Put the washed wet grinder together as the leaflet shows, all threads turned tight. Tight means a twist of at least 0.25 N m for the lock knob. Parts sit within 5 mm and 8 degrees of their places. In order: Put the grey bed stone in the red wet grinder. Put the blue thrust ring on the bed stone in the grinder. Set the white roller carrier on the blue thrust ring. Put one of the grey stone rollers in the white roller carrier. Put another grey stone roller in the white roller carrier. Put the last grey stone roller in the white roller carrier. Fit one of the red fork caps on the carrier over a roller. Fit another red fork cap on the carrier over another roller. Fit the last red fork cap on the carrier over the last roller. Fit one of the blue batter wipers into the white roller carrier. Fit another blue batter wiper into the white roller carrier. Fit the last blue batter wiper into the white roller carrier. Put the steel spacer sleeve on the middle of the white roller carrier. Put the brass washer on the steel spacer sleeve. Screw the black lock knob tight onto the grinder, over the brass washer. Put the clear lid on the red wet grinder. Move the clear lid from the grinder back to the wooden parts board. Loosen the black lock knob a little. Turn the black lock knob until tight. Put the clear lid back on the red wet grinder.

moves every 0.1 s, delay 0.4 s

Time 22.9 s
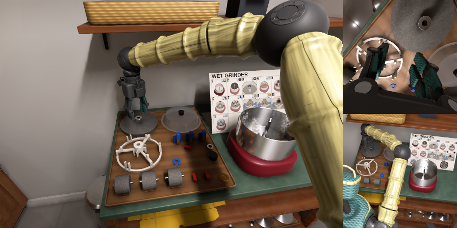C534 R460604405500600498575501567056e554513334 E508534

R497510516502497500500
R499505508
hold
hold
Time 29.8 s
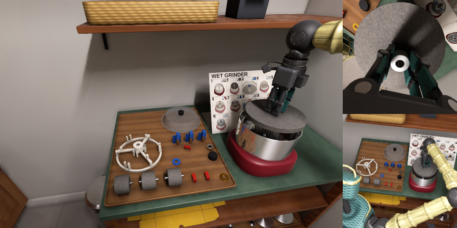C534 R592579375500600499584500555031e651509271 E508534

R498493499
hold
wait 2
R499499501e502505502
R498505502501500500500e503507503
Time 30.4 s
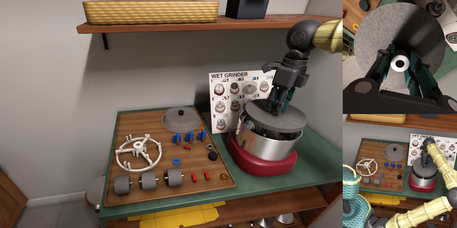C534 R592578375500600499584500555031e651509271 E508534

R498508502e502504502
R499509500e502503502
R499513498e502505503
R498519498e503507503
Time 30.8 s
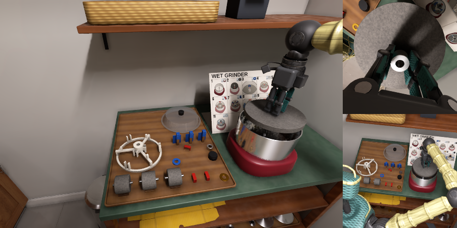C534 R592579375501600500584500555031e651510271 E508534

R499522499e503508504
R499522499e502507505
R499522499e502507505
R498521499e502507505
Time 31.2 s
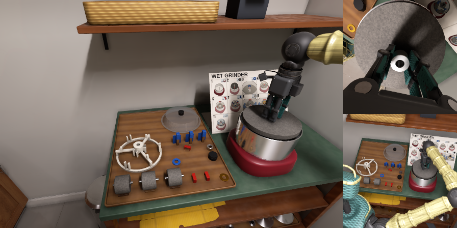C534 R592586376500600500583499555031e652513273 E508534

R499520499e501507505
R499518499e501506504
R499512498e501505503
R499504499e500502502
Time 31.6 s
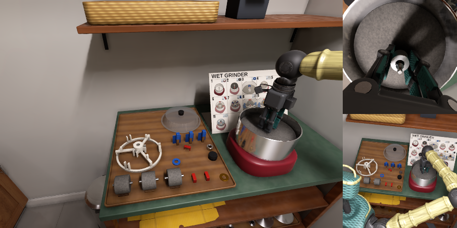C534 R592601376500600500584500555031e653517275 E508534

R499498499
hold
hold
R499494499
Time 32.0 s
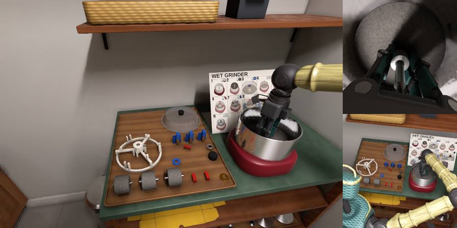C534 R592610376500600500584500555031e654520277 E508534

hold
hold
hold
R499499500500500500524
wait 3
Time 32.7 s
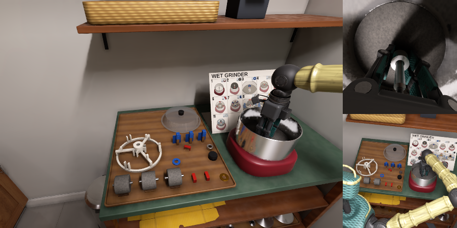C534 R592610376500600500584500555031e654520278 E508534

hold
hold
hold
hold
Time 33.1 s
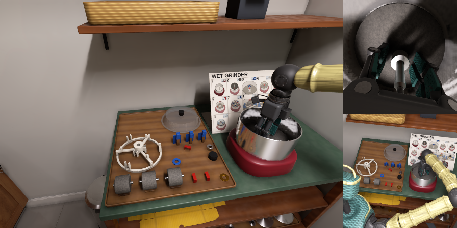C534 R592609376500600500584500555055e654520278 E508534

hold
hold
R500500500
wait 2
R499488500500500500492
R499474499
R500459499e499489490
R499451500e497487490
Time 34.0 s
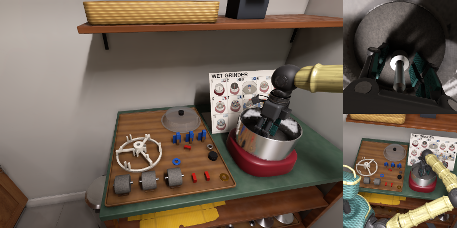C534 R592610376500600500584500555055e654520278 E508534

R497452500e494484492
R491458499e492484496
R478470497500501500500e489485502
R464483494500502500500e484484508
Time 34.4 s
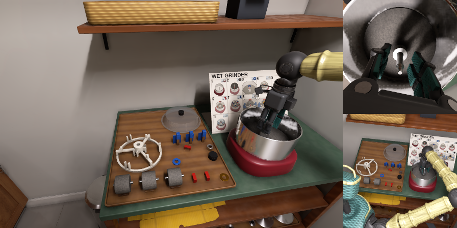C534 R592597376500600501584500555048e654517275 E508534

R450497492499502500500e479484515
R442506491499502500500e475485520
R440514491500503500500e473486523
R441518491500504500500e472487525
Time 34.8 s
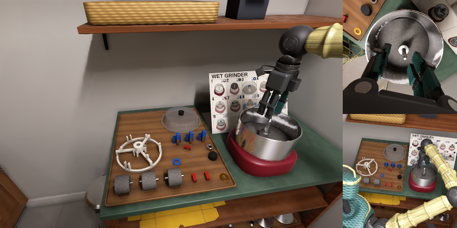C534 R588582376500600501584500554047e650510273 E508534

R441522491500504501500e470489526
R441524491500503501500e468491527
R442526491500504501500e466493529
R443527491500504501500e464494529
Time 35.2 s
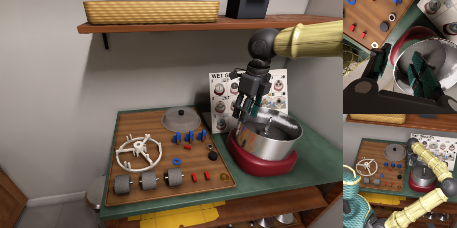C534 R561584371501600500586499551047e640503281 E508534

R445529491500503501500e461496529
R446532491500503501500e460498530
R448534492501503501500e459501530
R452535493501503501500e459504529
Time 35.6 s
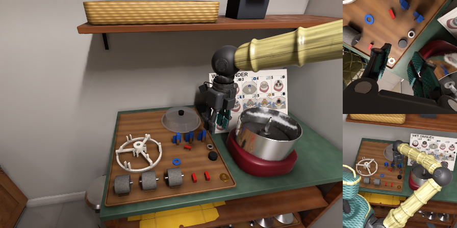C534 R535595367501600500589499545047e625498294 E508534

R462534494e465507525
R473532496500501501500e474509521
R486527498e485509515
R496520500e494508509
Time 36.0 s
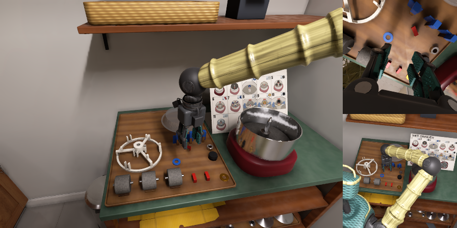C534 R512610364501600500591499541047e607497307 E508534

R500510500
hold
hold
R500500500
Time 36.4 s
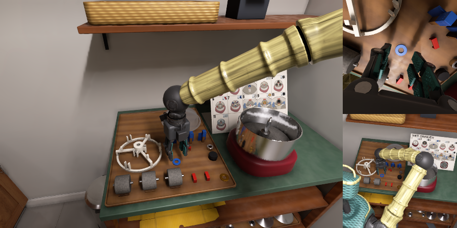C534 R502623362501600500592500540047e594500317 E508534

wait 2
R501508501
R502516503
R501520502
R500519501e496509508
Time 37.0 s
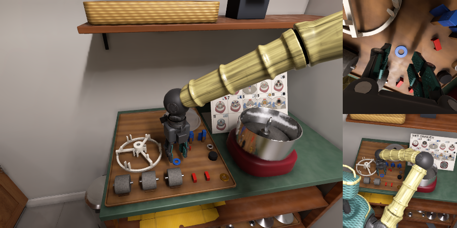C534 R503624362500600500592500540048e594501318 E508534

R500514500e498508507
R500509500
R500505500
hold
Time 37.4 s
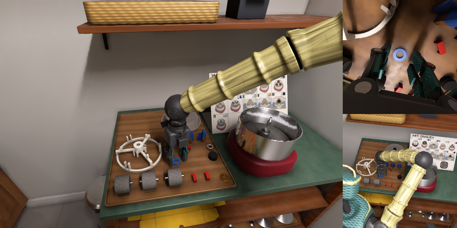C534 R503631363500600500592500540047e592503320 E508534

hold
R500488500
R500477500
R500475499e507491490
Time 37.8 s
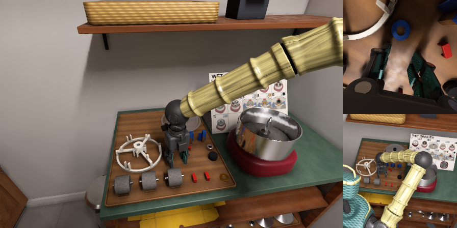C534 R503635363500600500592500540047e591506322 E508534

R500480499e507495493
R500489501
hold
hold
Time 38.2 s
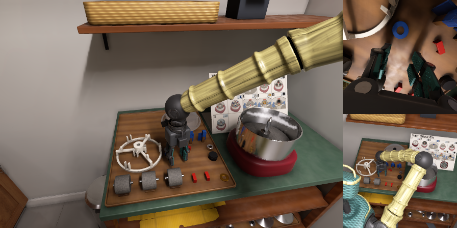C534 R503628363500600500592500540047e592503320 E508534

R496500505500489500500
R492500510500477500500
R491500511500472500500e503517511
R491500509500471500500e504518511
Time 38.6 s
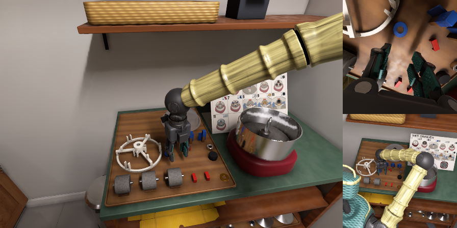C534 R503624363500600500592500540047e594502318 E508534

R493500508500472500500e503518511
R493500509500471500500e503516510
R492500510500471500500e501516510
R492501509500472500500e500515509
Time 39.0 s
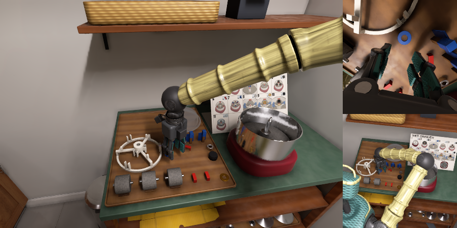C534 R501624367500600500577500564047e595506321 E508534

R491500509501474500500e499514509
R492500509501478500500
R495500505500487500500
hold
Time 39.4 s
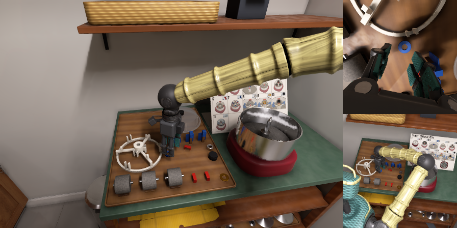C534 R497624371500600499537500593047e596514326 E508534

hold
hold
R500508501
R499516501
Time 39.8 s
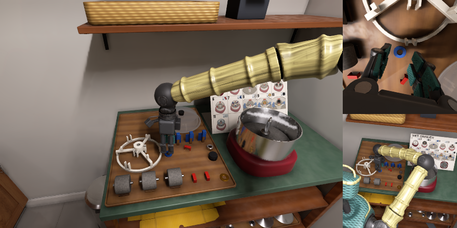C534 R494624374500600500511500599047e595519329 E508534

R499520500
R500519499e498511506
R500514499
R500509500
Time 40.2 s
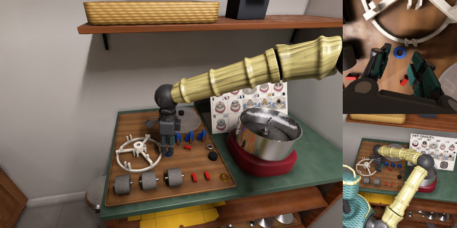C534 R494627374500600500512500599047e595519329 E508534

R500504500
hold
hold
R500500500500500500460
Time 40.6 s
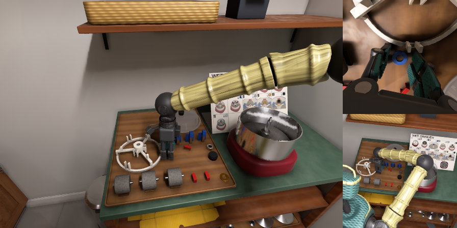C534 R494634374500600500512500599047e594523331 E508534

R499500500500500500460
R499500500500500500460
R500501500500500500468
hold
hold
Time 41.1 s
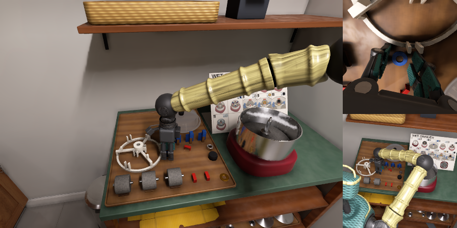C534 R494634374500600500512500599048e594523332 E508534

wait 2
R501488500
R505474500
R516461500e520484483
R529456500e532485478
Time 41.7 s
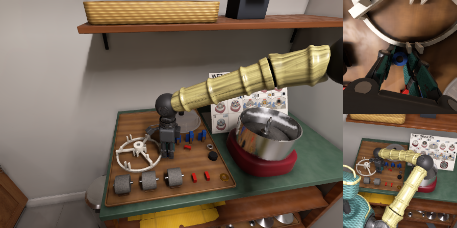C534 R494634374500600500512500599029e594523332 E508534

R541455501e539485472
R549459501e543488469
R553463501e544492468
R556465502e543494467
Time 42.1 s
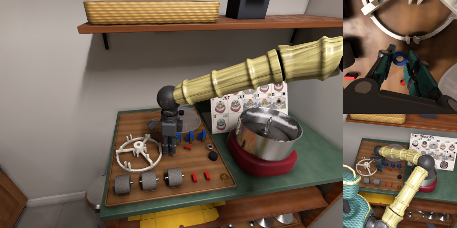C534 R498624374500600500512500599029e598518327 E508534

R558469502e541497466
R559471501e540500465
R560473501e538502465
R561474502e535504466
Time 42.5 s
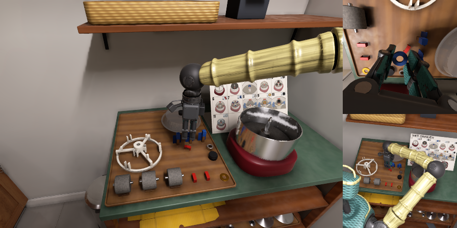C534 R518606375499600501512499599029e617513314 E508534

R561476502e533506467
R561478502e531507468
R562480501e528509469
R561484501e526511471
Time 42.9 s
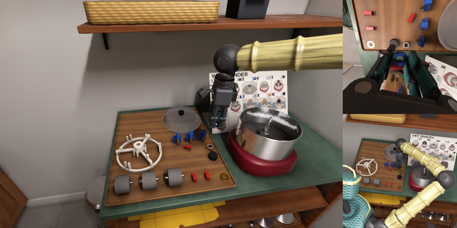C534 R544593375499600501512500599029e635513298 E508534

R555491502e522511476
R545498502e517510482
R530506501e511509489
R516510500e506508495
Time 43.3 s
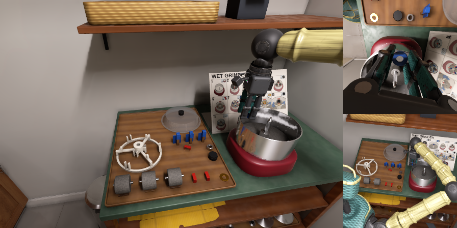C534 R571583376499600500512500599029e649517284 E508534

R506508500
hold
hold
hold
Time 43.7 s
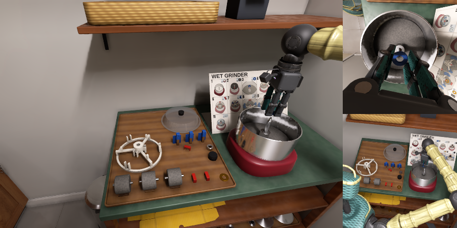C534 R590582376499600500512500599029e657522275 E508534

R499506500
R499512500
R499514500
R499515500
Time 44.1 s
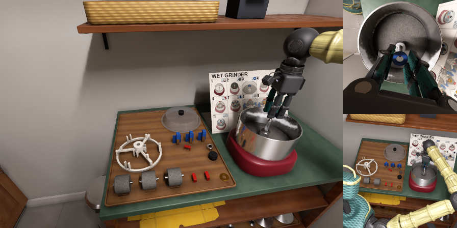C534 R592583376500600500512500599029e657522275 E508534

R500519500
R500524500e504511504
R500527500
R500525500
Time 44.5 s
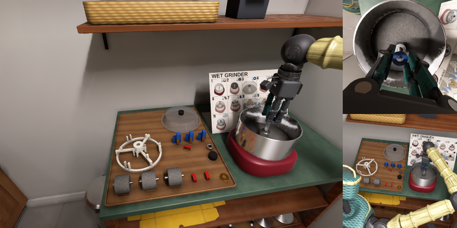C534 R592589376500600500512500599029e658523275 E508534

R499518499
R499510499
R499504500
hold
